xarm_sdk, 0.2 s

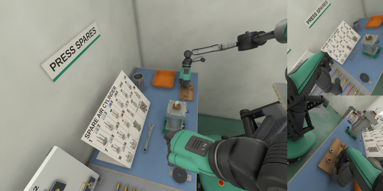R 432 -310 3, 0 1 -100, -4 100 1, 7, tips 17 31 106, 18 62 107, 6 44 74, -10 40 66, -22 39 59. L 439 323 362, 1 0 -100, -91 42 -1, 32, tips 16 -15 108, 16 -79 108, 6 -43 74, -10 -40 66, -21 -39 59. Base. Camera 475 452 729, 25 -63 -74, -96 -26 -10
right.set_servo_cartesian([432.0, -310.4, 3.2, 179.6, -0.2, -177.9])
right.set_gripper_position(59)
right.move_thumb(17.4, 31.4, 106.1)
right.move_index(17.9, 62.4, 107.3)
right.move_middle(5.8, 43.7, 73.8)
right.move_ring(-10.1, 40.1, 65.7)
right.move_little(-21.7, 39.0, 59.3)
left.set_servo_cartesian([438.5, 322.8, 362.1, -179.6, 0.4, -114.6])
left.set_gripper_position(280)
left.move_thumb(15.9, -14.5, 107.6)
left.move_index(15.8, -78.8, 107.7)
left.move_middle(6.3, -43.5, 74.1)
left.move_ring(-9.5, -39.9, 66.1)
left.move_little(-21.4, -39.1, 59.5)
base.move(0.0, 0.0, 0.0)

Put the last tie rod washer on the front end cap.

right.set_servo_cartesian([431.6, -312.2, 0.8, 179.7, -0.2, -177.9])
right.set_gripper_position(28)
right.move_thumb(17.4, 33.4, 106.1)
right.move_index(17.9, 58.4, 107.3)
right.move_middle(6.3, 43.5, 73.5)
right.move_ring(-10.2, 40.3, 65.3)
right.move_little(-21.5, 39.0, 59.3)
left.set_servo_cartesian([439.1, 322.3, 362.1, -179.6, 0.4, -114.6])
left.move_index(15.5, -78.9, 107.7)
left.move_middle(6.3, -43.5, 74.2)
left.move_ring(-9.6, -39.8, 66.1)
left.move_little(-21.2, -39.1, 59.5)
base.move(0.0, -0.1, 0.0)
